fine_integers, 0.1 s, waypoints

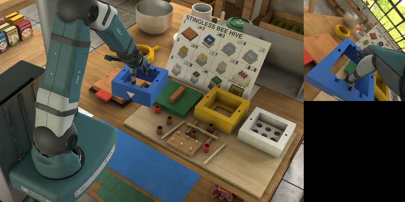R 33 516 170, 0 2 -100, -2 100 2, 86, tips 14 0 126, 21 104 125, 4 99 127. Base. Camera 579 -489 1053, -33 68 -66, 89 46 4
3294,51554,17042,368,-31407,-363,8619,1392,8,12615,2117,10387,12485,450,9868,12742,0,0,0

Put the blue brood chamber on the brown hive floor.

3340,51540,17178,269,-31433,-309,9600,1792,-4288,10515,2123,10541,12365,150,13765,11140,-1048,0,3
